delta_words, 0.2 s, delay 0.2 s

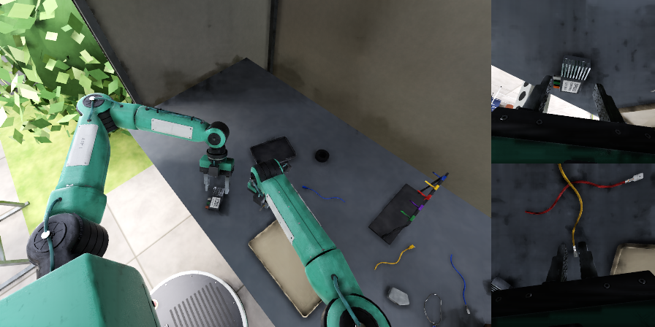R 41 744 301, 0 100 0, 78 0 -62, 17. L -128 726 352, -9 86 -50, 98 0 -18, 62. Base. Camera 1573, -3 85 53, 100 3 0

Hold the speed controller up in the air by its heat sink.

R down 6 near 2 cw 1 L down 11 cw 1 tipleft 1 B500500500
